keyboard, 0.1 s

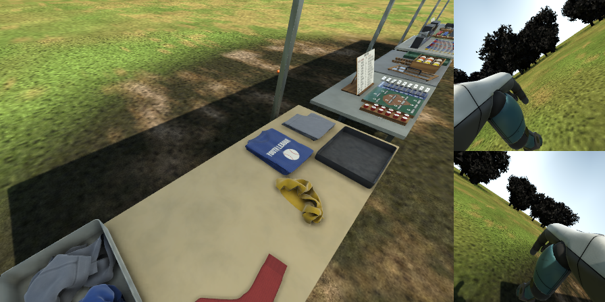R -1914 408 18, -21 87 45, -35 -50 79, 50, tips 21 10 153, 21 106 155, 9 54 93. L -2486 409 -659, -48 87 12, 84 50 -23, 50, tips 21 -10 153, 21 -106 154, 9 -54 93. Base. Camera 1615, 1 68 74, 100 -1 0

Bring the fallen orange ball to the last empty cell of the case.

B 28 3 0.0
